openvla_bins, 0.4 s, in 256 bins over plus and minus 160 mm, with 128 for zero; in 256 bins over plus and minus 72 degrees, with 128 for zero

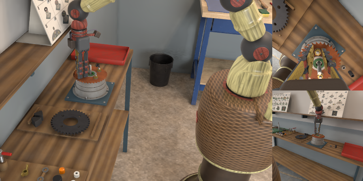R -243 -82 1352, -6 83 55, -56 -48 67, 24. Base. Camera 800, 6 -84 -54

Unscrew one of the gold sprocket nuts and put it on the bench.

128 127 129 123 202 176 46 128 128 128
